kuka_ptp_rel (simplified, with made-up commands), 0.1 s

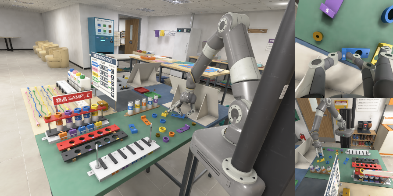R joints 14 32 3 112 -9 40 -70, 558 -90 842, 3 3 -100, 67 74 4, 9, tips 0 -17 175, 30 113 167, 0 15 178, -30 113 167. Torso joints 725. Base. Camera -275 549 1347, 86 -35 -37, -35 -94 8

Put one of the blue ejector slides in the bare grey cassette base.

PTP_REL {A1 -1.97, A2 -2.18, A3 -0.25, A4 1.75, A5 -0.04, A6 0.21, A7 2.68}
GRIP(0.0)
SET_index({index_x 0.0, index_y -1.4, index_z 0.9})
SET_middle({middle_x 0.0, middle_y -1.1, middle_z 0.4})
SET_ring({ring_x 0.0, ring_y -1.4, ring_z 0.9})
